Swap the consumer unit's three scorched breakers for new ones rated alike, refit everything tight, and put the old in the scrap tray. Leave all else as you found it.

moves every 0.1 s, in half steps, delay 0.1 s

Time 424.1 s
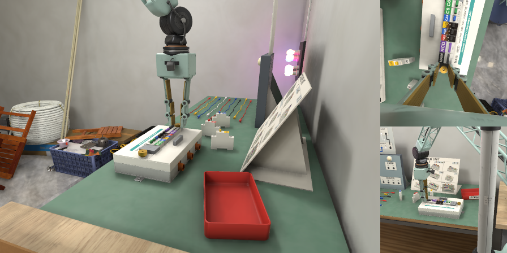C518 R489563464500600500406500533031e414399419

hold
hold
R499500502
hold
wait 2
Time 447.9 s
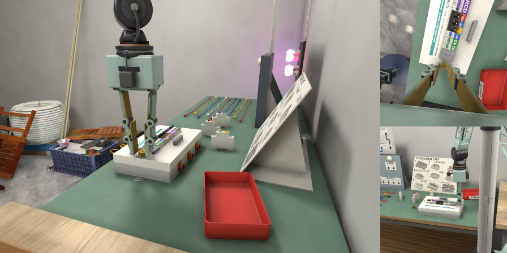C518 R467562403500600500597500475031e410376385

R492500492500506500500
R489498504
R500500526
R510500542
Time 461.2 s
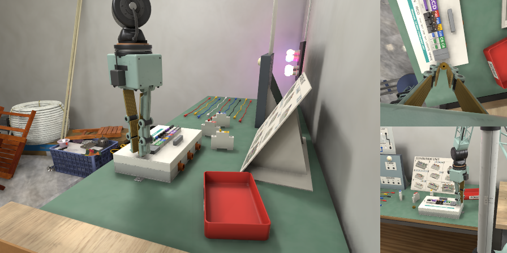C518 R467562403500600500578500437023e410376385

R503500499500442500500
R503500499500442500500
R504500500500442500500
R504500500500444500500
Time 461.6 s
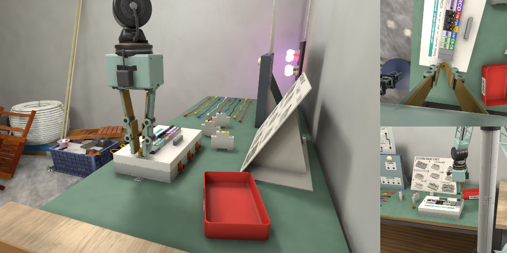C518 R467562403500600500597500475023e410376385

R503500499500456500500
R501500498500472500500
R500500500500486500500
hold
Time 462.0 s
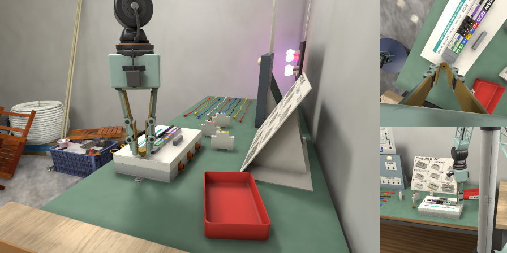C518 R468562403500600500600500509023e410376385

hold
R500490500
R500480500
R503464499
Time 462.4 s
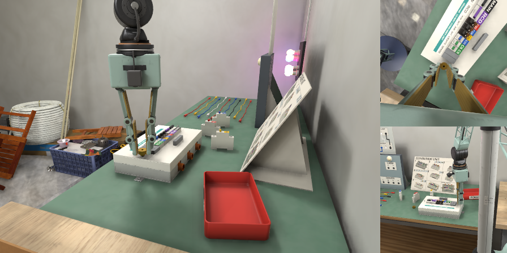C518 R468561403500600500599500511023e410376385

R512456503
R535464509
R565482517
R586498522
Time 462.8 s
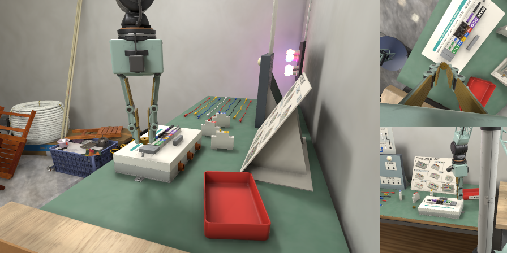C518 R471553404501600500599499511023e406372383

R598504525
R600504526
R600504526
R600504526
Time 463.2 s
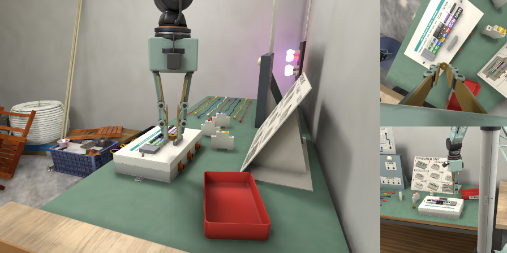C518 R492553409498600499599502511023e416383386

R596508524
R579524519
R557546514
R532574507
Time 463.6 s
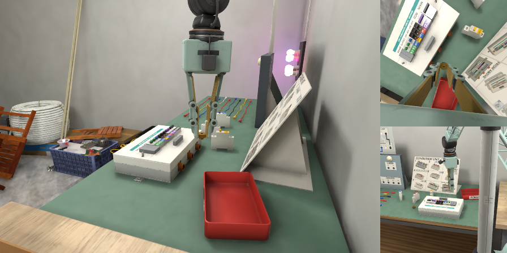C518 R512555414497600499599503511023e426396388

R510592502
R499584497
R498562499
R498538499
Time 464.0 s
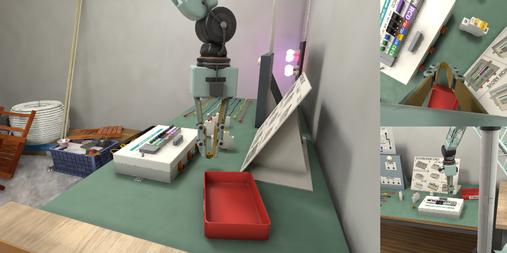C518 R516572415499600500599501511023e432408390

R500524500
R498512499
hold
hold
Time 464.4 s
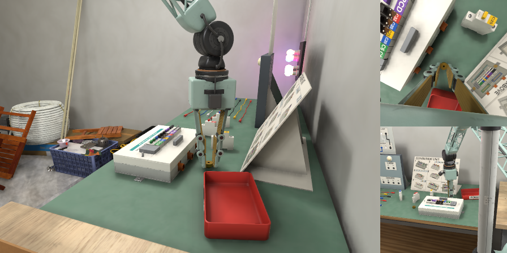C518 R516578415500600500599500511023e434412391

R500500500500500500515
hold
hold
hold
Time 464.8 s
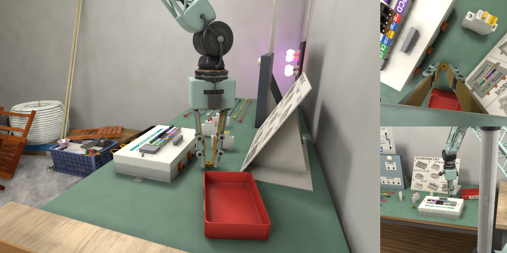C518 R515578415500600500599500511032e434411391

hold
hold
R500492500
R500478500
R500452500
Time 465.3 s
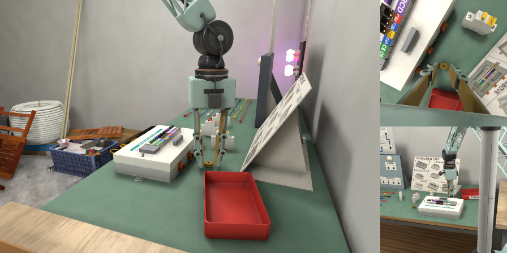C518 R516577415500600500599500511038e434411391

R500422500
R491410505500504500492
R474420515499514502500
R452448531499526502500
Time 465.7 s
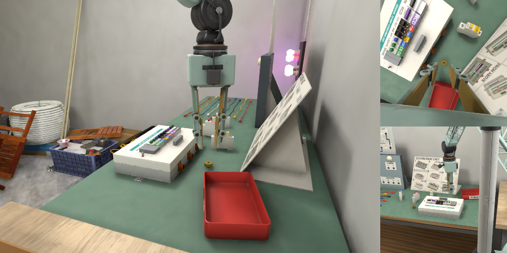C518 R514560416501600500600499508038e428401389

R429476548499538502500
R417494556499542502500
R421502553499542502500
R439504539501532503500
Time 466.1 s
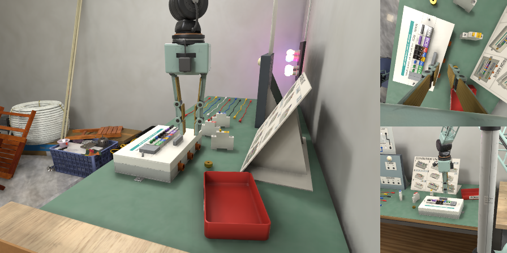C518 R499556426502600500598498479030e419390395

R466512522500518504500
R488514508500508504500
R495510502
R497502501
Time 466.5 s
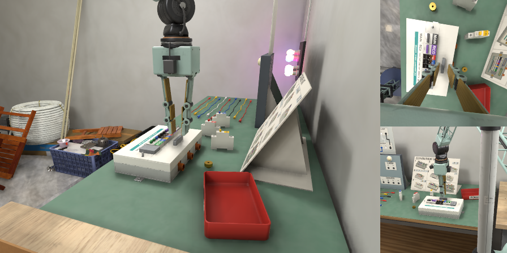C518 R492558430501600499594499467030e415388399

hold
R500502500
hold
hold
hold
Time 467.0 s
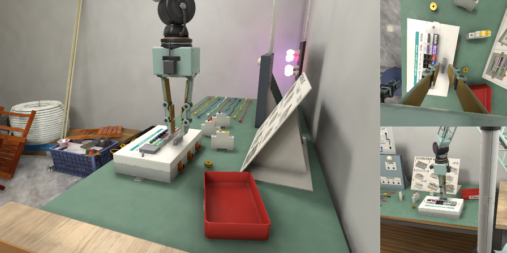C518 R492558431500600500594500467030e416388399

R500512500
R500526500
R500534500
R498528499
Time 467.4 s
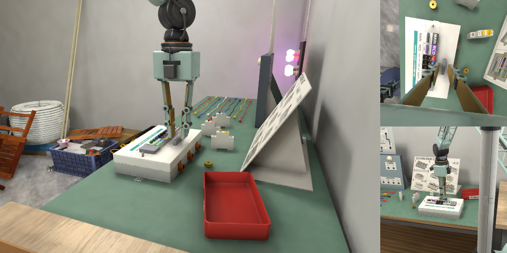C518 R492562431500600500594500467030e417390400

R500516500
hold
hold
R500498500501502498470
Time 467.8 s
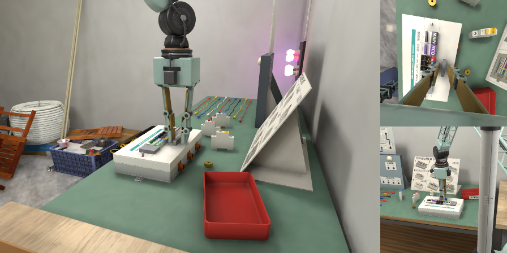C518 R492565431500600500594500467030e419393400

hold
R500500500500500500500
hold
hold
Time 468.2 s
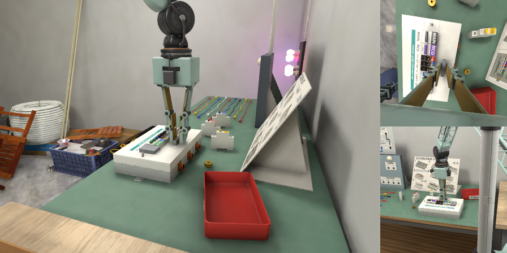C518 R492565431500600500594500466013e418392400

hold
hold
hold
R500488500
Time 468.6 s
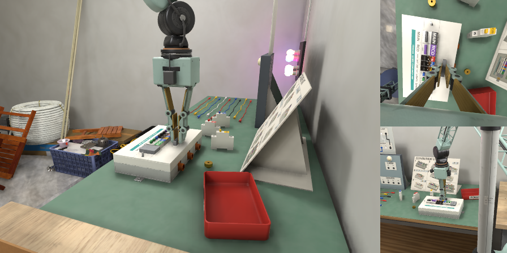C518 R492565431500600500594500467011e418392400

R500472500
R497452501
R498436499
R496424494499494502500
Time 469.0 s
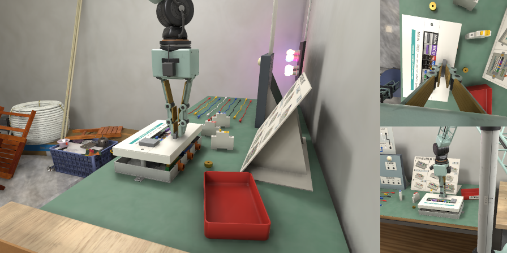C518 R491557431501600500594499467011e416389399

R492420488499486502500
R479442469501470503500
R466470448501452503500
R460490437499442502500
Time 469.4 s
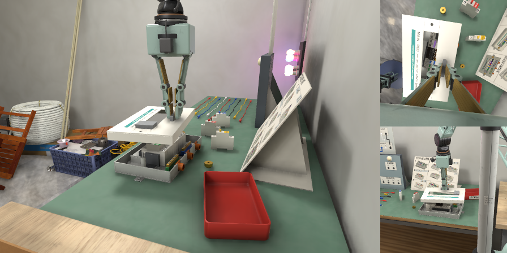C518 R488543426501600500599499484011e409378395

R457496438498440504500
R459498439498442504500
R460500437498442504500
R457498438497440503500
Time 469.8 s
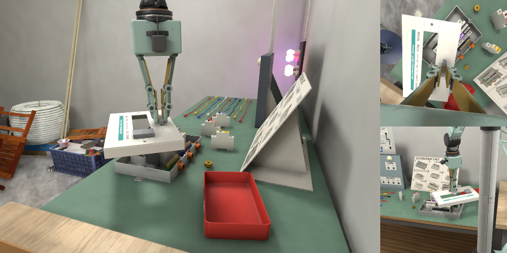C518 R479543412502600501595498531011e404371386

R457500438497440503500
R457498438497440503500
R458500436498440504500
R459504439498440504500
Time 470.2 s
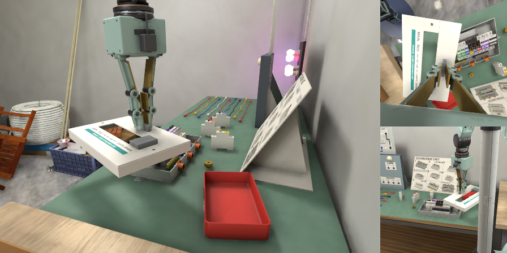C518 R469543398502600501570498571011e400365379

R458514441497442503500
R468542453497454503500
R479572467497470503500
R492594483497486503500
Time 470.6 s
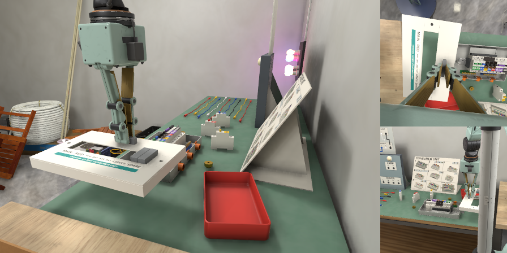C518 R461549386501600501537498593011e400363372

R497596497
R499580502
R499560502
R498536499
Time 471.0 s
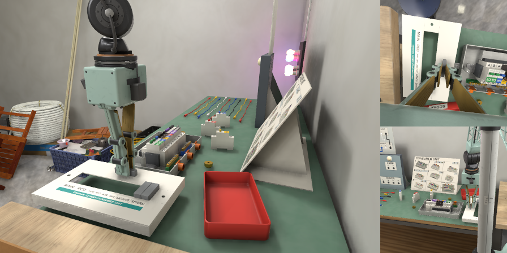C518 R461569385500600500534500594011e413376374

R500522500
R500508500
R500500500
hold
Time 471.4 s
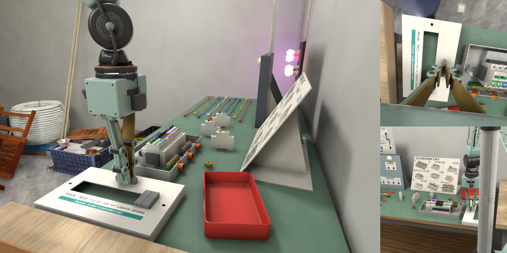C518 R461573385500600500534500594011e416380375

hold
R500502500500500500519
hold
hold
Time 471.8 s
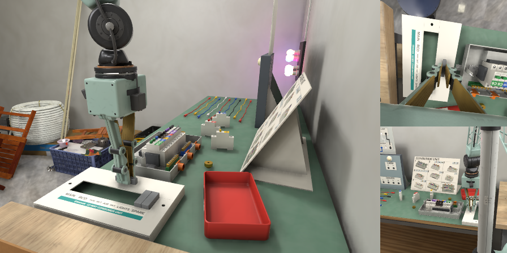C518 R461573385500600500534500594012e416380375

hold
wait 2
R500498500
R500484500
R500466500
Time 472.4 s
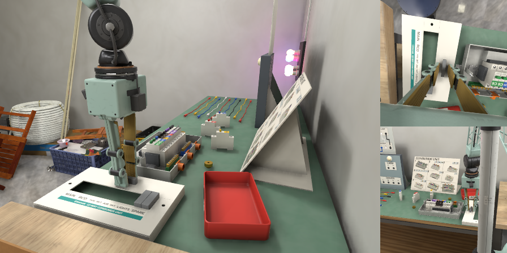C518 R461574385500600500534500594030e416380375

R498438504
R500422511500500500540
R502436540500500500540
R507466570499500502540
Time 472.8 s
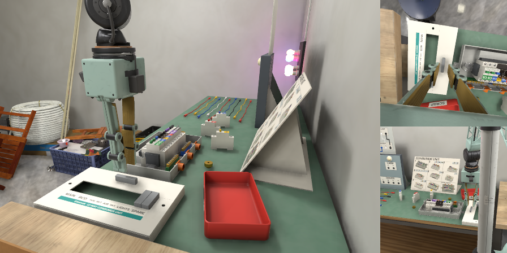C518 R461561386501600500534499594031e408371374

R509490595499498502540
R509498604500498500540
R507502610500500500540
R507502610502500501540
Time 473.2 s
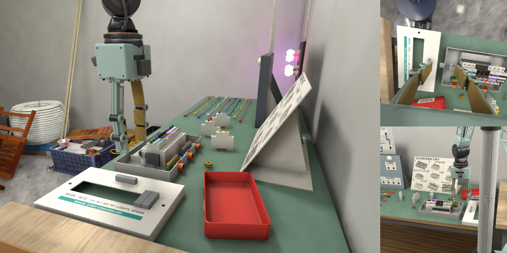C518 R462556404500600499533500594086e404371386

R508500608503500499540
R509504606
R506520592
R506534568
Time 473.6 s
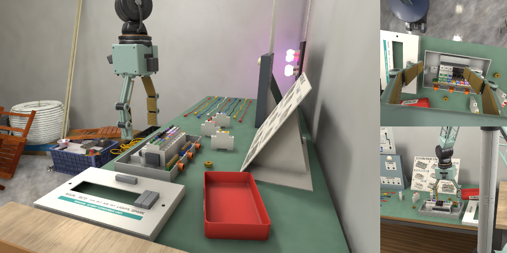C518 R464557428500600498534502594141e403375401

R502538536
R502534512
R500520500
R500510500
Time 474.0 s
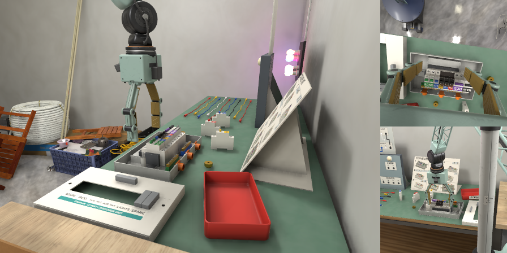C518 R464564438500600498533501594140e406382408

hold
R501500498
hold
hold
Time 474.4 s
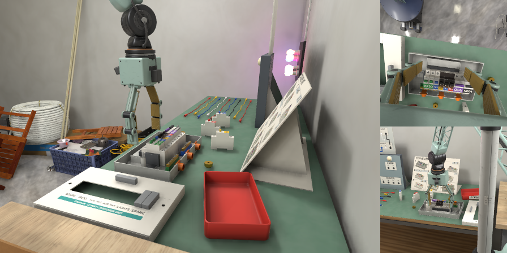C518 R464565438500600500533500594140e406382408

R500514500
R502530501
R503536499
R501530498
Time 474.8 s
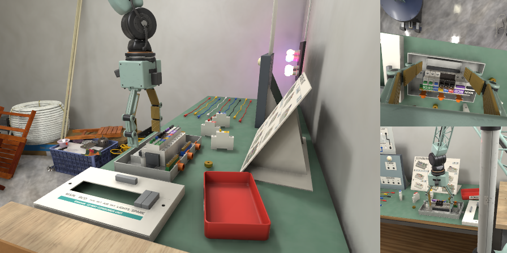C518 R464569438500600500533500594140e408384408

R500518500
hold
hold
R500500500500500500472
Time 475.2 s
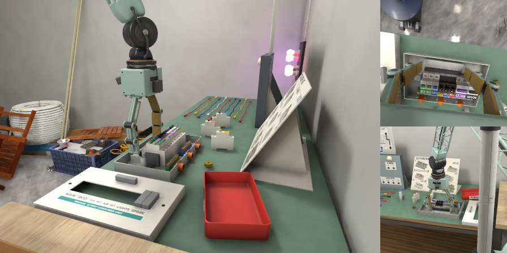C518 R465573438500600500533500594140e410387409

hold
hold
hold
hold
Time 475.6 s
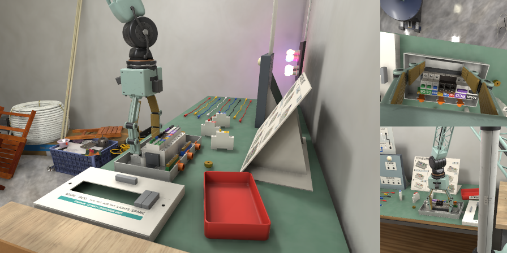C518 R465573438500600500533500594125e410388409

hold
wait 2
R493500501
R485500504
R482500505
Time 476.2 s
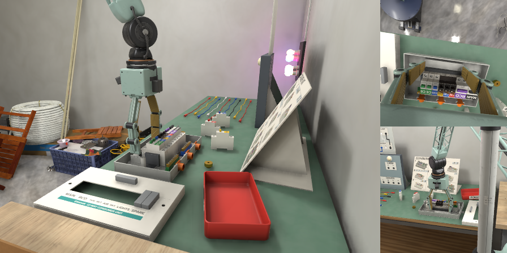C518 R464573438500600500533500594124e410387409

R484500506
hold
R497500501
hold
